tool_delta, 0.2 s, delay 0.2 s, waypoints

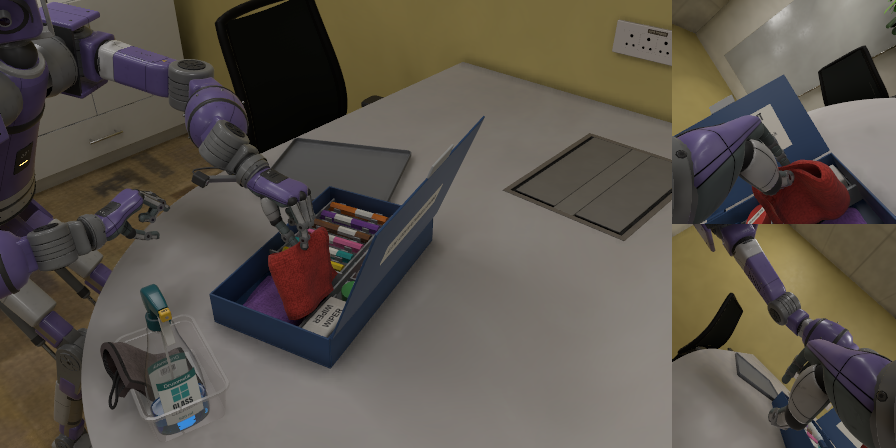R -379 729 1112, 55 69 47, 35 -71 61, 25, tips 15 19 124, 15 75 125, 7 43 75, -10 40 66. L -93 683 956, 29 90 -33, -77 43 47, 0, tips 15 -37 123, 17 -57 125, 7 -45 62, -10 -44 55. Base. Camera 847, -2 56 83, 100 4 0

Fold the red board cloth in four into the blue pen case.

R500500501500500500499t501501500i500499500r500500500 L500516508500500500500t501484494i502515493m500500500r500500500 B500500500
